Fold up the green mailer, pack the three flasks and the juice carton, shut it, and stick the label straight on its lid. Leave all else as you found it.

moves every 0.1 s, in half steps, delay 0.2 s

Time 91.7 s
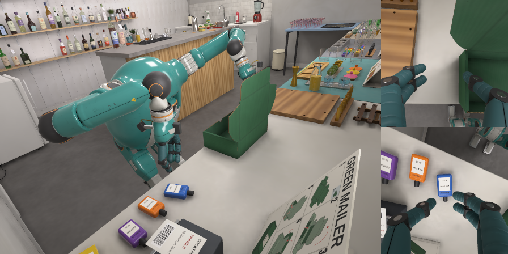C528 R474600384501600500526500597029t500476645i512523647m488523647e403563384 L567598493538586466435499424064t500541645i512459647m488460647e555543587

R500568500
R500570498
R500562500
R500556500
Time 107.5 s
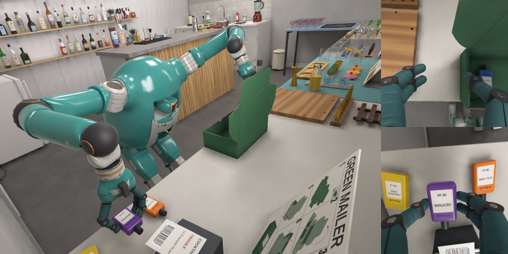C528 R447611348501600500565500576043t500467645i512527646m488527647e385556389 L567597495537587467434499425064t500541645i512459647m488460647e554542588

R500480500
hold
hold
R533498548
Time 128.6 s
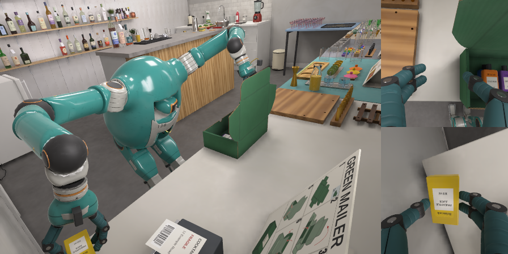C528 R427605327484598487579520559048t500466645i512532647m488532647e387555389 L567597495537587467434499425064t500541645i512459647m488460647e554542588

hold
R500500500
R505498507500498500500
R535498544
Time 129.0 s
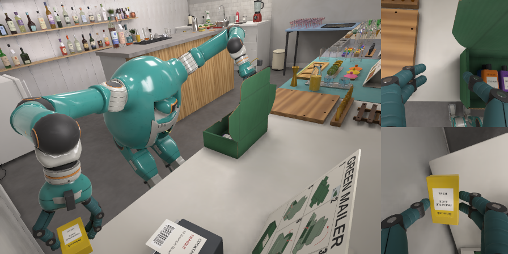C528 R427600327484598488578520559048t500466645i512532647m488532647e388555389 L567597495537587467434499425064t500541645i512459647m488460647e554542588

R564498582500496500500e493488505
R579498598500496500500e502488502
R579496602502496498500
R579500602502496500500
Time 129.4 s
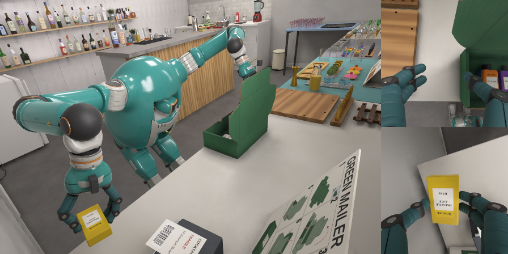C528 R437600339484598487577520561048t500466645i512532647m488532647e386554390 L567597495537587467434499425064t500541645i512459647m488460647e554542588

R581500599502496500500
R581500599502496500500
R579498600502494500500
R581498599e563502487
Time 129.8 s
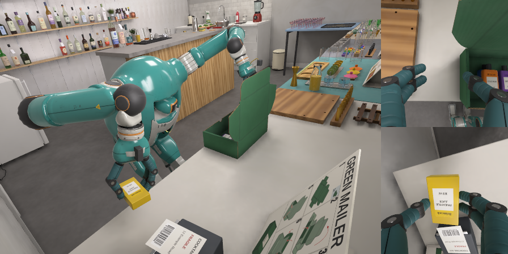C528 R454600361485598487575520563048t500466645i512532647m488532647e391554388 L567597495537587467434499425064t500541645i512459647m488460647e554542588

R581498599502496498500e573500489
R581498599502494498500e580502493
R579496600502494500500e589492499
R579494598500496500500e594478509
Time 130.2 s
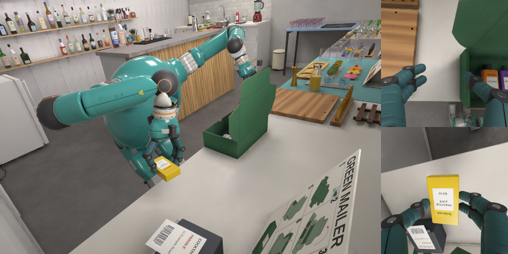C528 R472599383486598486573520566048t500466645i512532647m488532647e405554385 L567597495537587467434499425064t500541645i512459647m488460647e554542588

R579494600500496500500e598468518
R579496600500496500500e599468526
R579494598500496500500e602470536
R577498598500496500500e601478542
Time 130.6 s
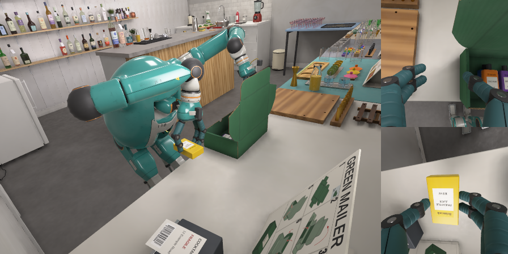C528 R490598405486598485570520568048t500466645i512532647m488532647e426550387 L567597495537587467434499425064t500541645i512459647m488460647e554542588

R577500600500494500500e600488548
R579506600502494500500e601498556
R579510600502496498500e596502563
R579512600500496498500e591506570
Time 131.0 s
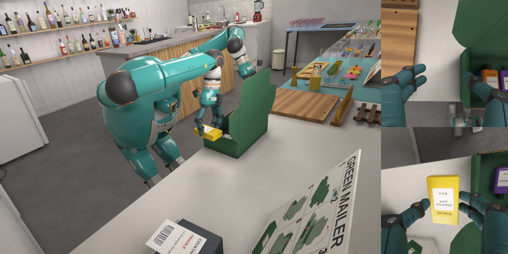C528 R507598428485598485567521571048t500466645i512532647m488532647e449545397 L567597495537587467434499425064t500541645i512459647m488460647e554542588

R574518594500494498500e585512575
R559540572e563522558
R539562547502498500500e544532538
R520570523
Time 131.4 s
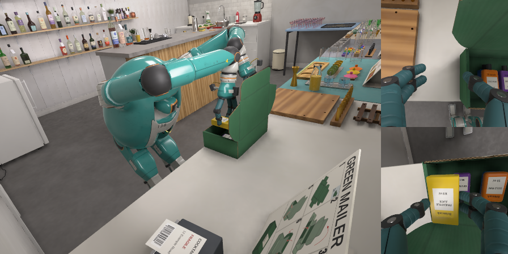C528 R524602449486598484565521573048t500466645i512532647m488532647e470547412 L567597495537587467434499425064t500541645i512459647m488460647e554542588

R505568505
R498552500
R498536500
R500520500
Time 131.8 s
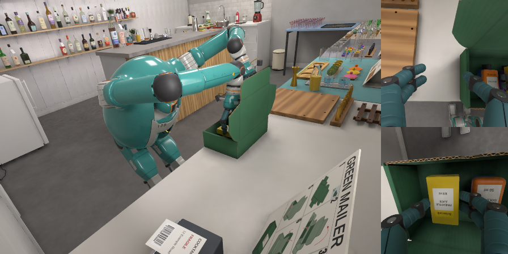C528 R527617453486598485565521574048t500466645i512532647m488532647e477555417 L567597495537587467434499425064t500541645i512459647m488460647e554542588

R498520498
hold
hold
R498506498
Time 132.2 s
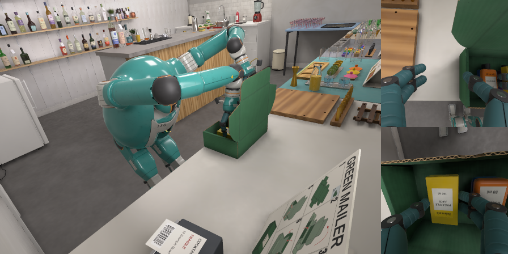C528 R528618453489598487565518574048t500466646i512530646m488530647e476557416 L566597495537587467434499425064t500541645i512459647m488460647e554542588

R498496498497500505500
R493496493502498498500
R488498488509498491500
R490504489
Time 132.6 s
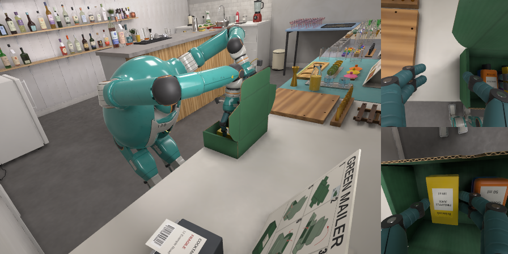C528 R527618453488598487565518574048t500466646i512531647m488531647e476556416 L567597495537587467434499425064t500541645i512459647m488460647e554542588

R497510496
R500510502
R500506500
R500504498
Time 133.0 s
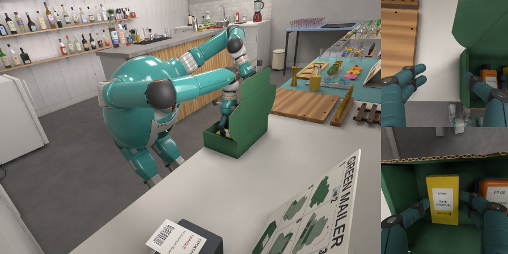C528 R526619451492599491565512575048t500466646i512531647m488531647e472558411 L567597495537587467434499425064t500541645i512459647m488460647e554542588

R500504500502500500500e498496498
hold
hold
R500500500t500506499i500495499m500495499 L521464481515524506500
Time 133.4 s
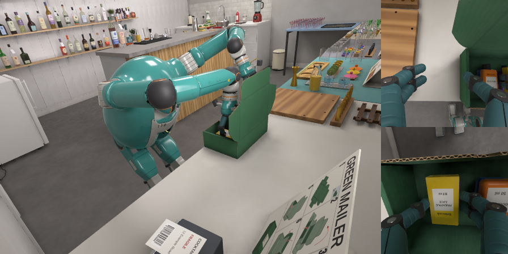C528 R526620452492599491565512575048t500467645i512531647m488531647e472557411 L567597495537587467434499425064t500541645i512459647m488460647e554542588

R500498500t500502500i500498500m500498500 L541430462528548514500
R500492498t500499500i500501500m500501500 L548418453529558518500
R500480498t500498500i500502500m500502500 L548420453525560519500
R500452500t500497500i500503500m500503500 L539424450519560518500
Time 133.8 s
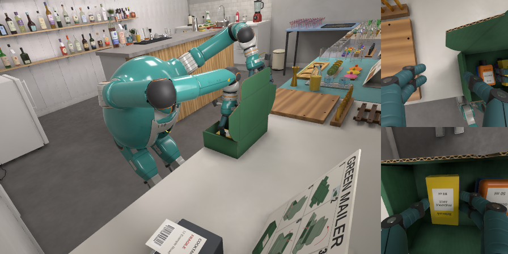C528 R526620452492599491565512575049t500466646i512532647m488532647e472557411 L572587490523593472419502442064t500541645i512459647m488460647e555539583

R500426500500504498500t500496500i500505500m500505500 L529430449515556518500
R493416493499520492500t500494500i500507500m500507500 L515454465510536511500
R483416482498538486500e463446483 L506484487503514504500
R474426475499554480500
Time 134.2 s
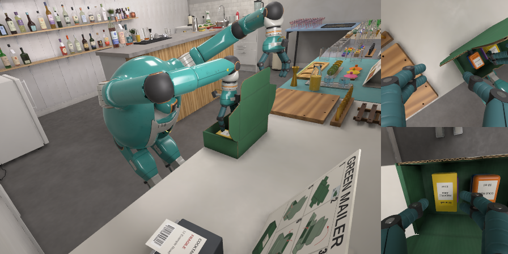C528 R526607451493599491567511573056t500462646i512536647m488536647e471552411 L579571480498598480402494481064t500541645i512459647m488460647e558534562

R472438474501566478500
R473446469503572477500
R475448465505572477500
R475448463505572479500e442466478
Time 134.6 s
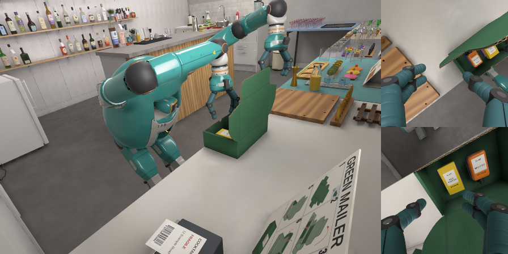C528 R520592446505599491593498537064t500458646i512540647m488540647e461542406 L580571479497598480402494484064t500541645i512459647m488460647e558534558

R476450463508572483500e445466484
R480450460510572484500
R486450456512572484500
R489452451512574486500
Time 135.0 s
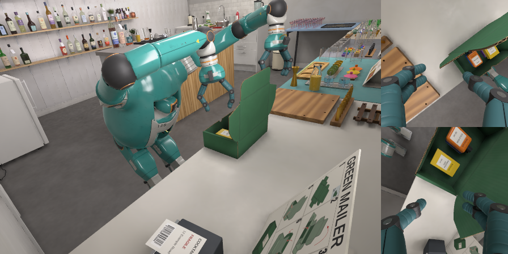C528 R515579437516598491595482476064t500458646i512540647m488540647e446534400 L580571479497598480402494483064t500541645i512459647m488460647e558533558

R495456450515574490500
R503466451519572491500e475488497
R509476450521570493500e479492497
R517486453523570495500e492500497
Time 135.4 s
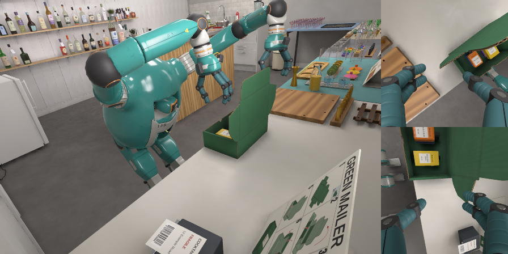C528 R513570427520598492570480432064t500458646i512540647m488540647e439532398 L580571479497598480402494483064t500541645i512459647m488460647e558533558

R524496456526570496500e502506498
R529508460528570500500e510510499 L500500500
R531514463529566502500
R521510475518544501500
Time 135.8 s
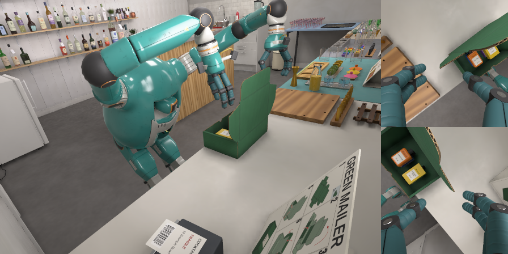C528 R518568417520598500524495403064t500458646i512540647m488540647e437532398 L580571479497598480402494483064t500541645i512459647m488460647e558534558

R509504491506516501500
R502500500502502500500
hold
R500502502 L500502498
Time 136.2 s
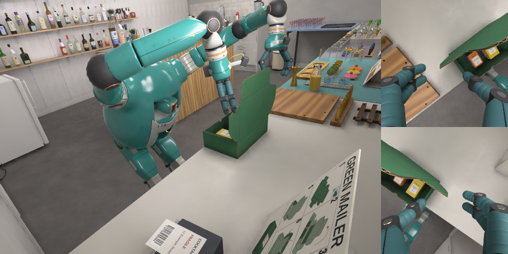C528 R521570413519598507498507400064t500458646i512540647m488540647e440534398 L580571479497598480402494483064t500541645i512459647m488460647e558534558

R518514516 L487514480
R539528533 L471528456
R542540536 L471542456
R528546528 L477548469
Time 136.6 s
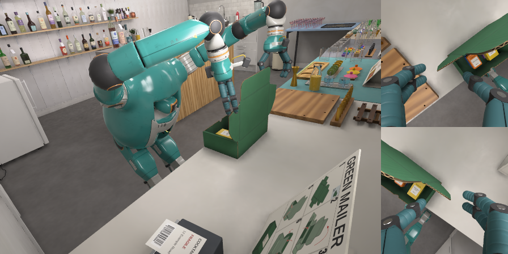C528 R526573417520598507498508400064t500458646i512540647m488540647e444535399 L577574475498598480402494483064t500541645i512459647m488460647e559534555

R513538518505508495500 L484538484495492505500
R506524513513518490500 L489524492490482512500e503506518
R499506506522530485500e463508479 L492506501483470521500
R492492503530540482500 L495490509478460527500
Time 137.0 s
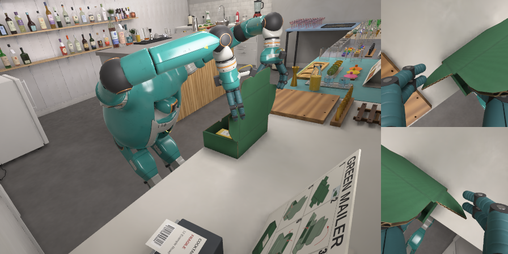C528 R530581422523597510491512401064t500458646i512540647m488540647e446538398 L573582470495597477403490477064t500541645i512459647m488460647e560536555

R486488504532548485500 L494488515480452529500
R483492507533550493500 L490492516488448530500
R483496510536548499500 L488494514493450535500
R486496512538546501500 L486496512494454539500
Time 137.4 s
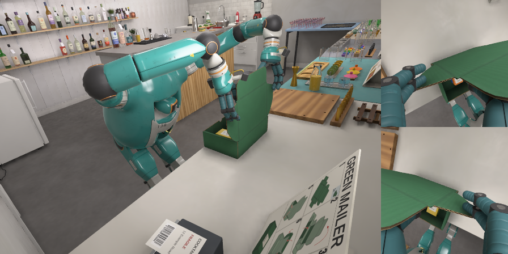C528 R528579423537591520465533412065t500458646i512540647m488540647e437539394 L571580471487591461418469452065t500541645i512459647m488459647e560538563

R486498514542540496500e456508486 L486498512488460542500
R488500516543534492500 L486500512483468547500
R490502516543524490500 L488502512475478550500
R492502515540514486500m500499500 L489502510469488551500
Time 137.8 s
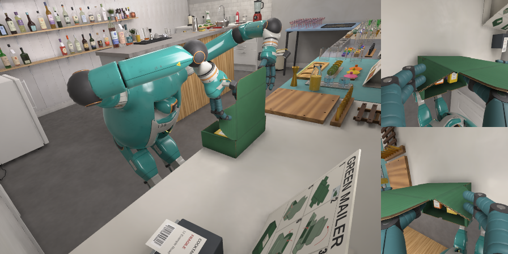C528 R525578426547582532442556441065t500458646i512540647m488541647e428541390 L568579474475582448450444434065t500542645i512459647m488459647e560541572

R494504515538506482500 L491502509465494550500m500502500e494532545
R494504515534502481500 L494504511460496548500e496534539
R496506515530498482500m500498500 L495506511458498546500e498538531
R496506515525496480500m500498499 L499508510456502545500e503540518
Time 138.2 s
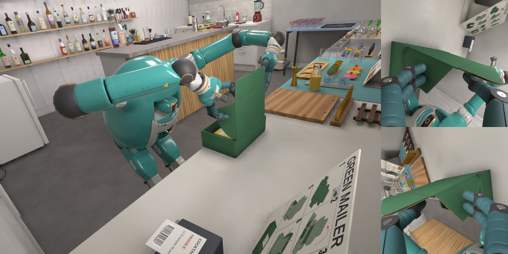C528 R524578429560562551447578468065t500458646i512540647m488541647e416550386 L565579476453549427486414452065t500542645i512459647m488459647e559550585

R498506512525496480500 L499508510454502545500e507542507
R497506510525496480500 L499508510456502543500m500502500e510544499
R499504508516496486500 L501504506470500529500e507528495
L500500500488500512500
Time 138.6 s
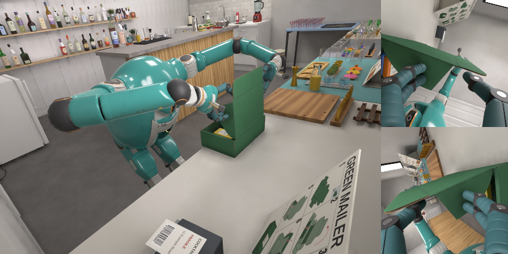C528 R523579432565544562458589481065t500458646i512540647m488541646e412556385 L565580478444511418512403479065t500542645i512459647m488459646e559557587

R501498504502500498500m500499501 Lm500502500
L496498499498500500500
hold
hold
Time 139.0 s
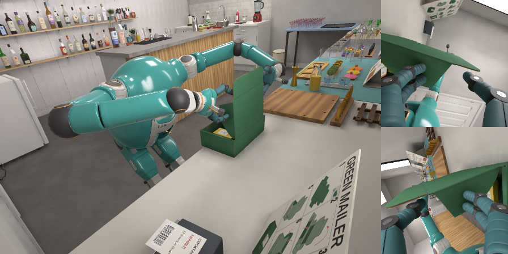C528 R523579433567537564463592485065t500458646i512541647m488540646e411560384 L565580478443498418520403489065t500542645i512459647m488460646e560561587

R499500504500500502500 L501504496516504524500m500501501
R495500507503500504500 L505506491533506546500
R493500507 L506508489538506553500
R493498507502500502500 L505508489537506549500
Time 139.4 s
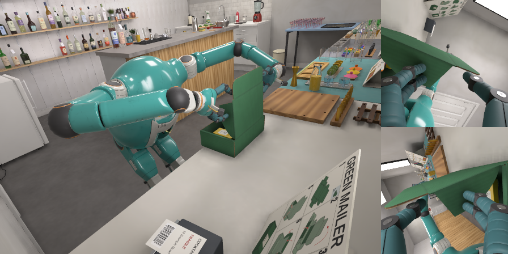C528 R523579434566538565461591486065t500458646i512541647m488540647e410560384 L565581478442498419536409477064t500542645i512460647m488460647e561561585

R495498505 L498504488539506519500
L490498487542506484500
L488492486545504463500e493448491
R497502505500498498500 L486492488540504454500m500499500e492448489
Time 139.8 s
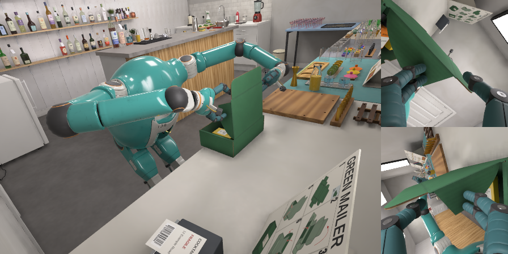C528 R521578434566538565460591487065t500458646i512541647m488541647e410560384 L566582476439508421549426454064t500542645i512460647m488461647e562560582

R486508514490490487500 L476500503509506452500m500498500e488470514
R473516524478482477500i500498499e484522498 L465510521480512456500e482494543
R466522529471478470500 L456516535462516459500e478506556
R462528532469478466500m500501500 L453520537456516458500
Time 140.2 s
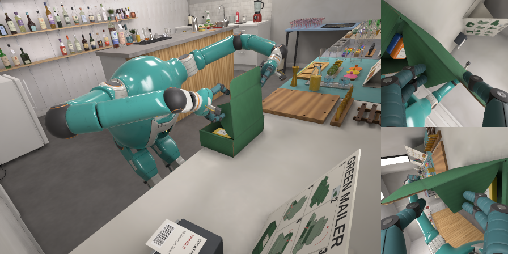C528 R519580436565538566467592480065t500458646i512541647m488540647e409560384 L561582476444540428521422441064t500542645i512459647m488460647e560551582

R459538536464486461500i500499500 L453530537458512458500m500500499
R459546536460490459500 L455538537461510457500
R464544529455484470500 L466542531473516466500
R473538520451480485500i500499501 L479538521488522473500t500498500
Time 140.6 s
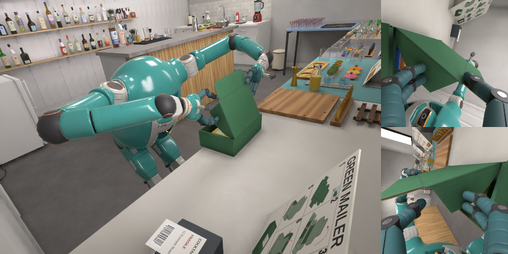C528 R510587443567538564496588452065t500458646i512540646m488540647e402564384 L551587484449535422488407467066t500543645i512459647m488459646e554553595

R485518506456496492500 L494526511503516481500m500500501
R491496493463514493500 L503514504514506486500i500501500
R499482490460512490500 L504504501512500488500t500497500
R507476491449496485500i500501500 L502502500
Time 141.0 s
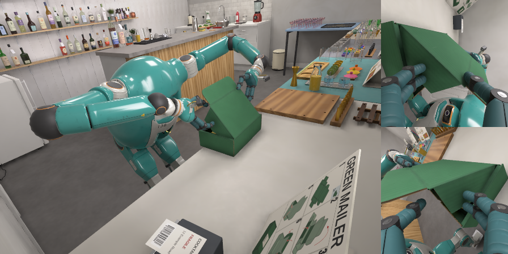C528 R505593446570551550508564423065t500458646i512540647m488540647e397558386 L548594488447543427466410473067t500543645i512459647m488459647e552553598

R513474492441484484500i500501500 Lt500496500
R513474494439480483500
R511478494447478481500e520486501 Lt500496500
R509482495457478480500e508488503 Lt500496500
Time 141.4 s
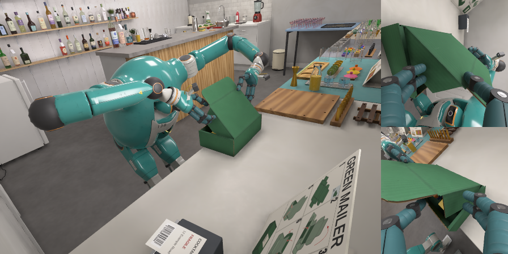C528 R507588444574560532521525405065t500458646i512540647m488540647e401554386 L548595488448545427464412471066t500543646i512460647m488459647e552553598

R510490499479474481500
R510502501508472483500 Lt500496500
R512508498524472482500e483540494
R512510498528472482500e493556491
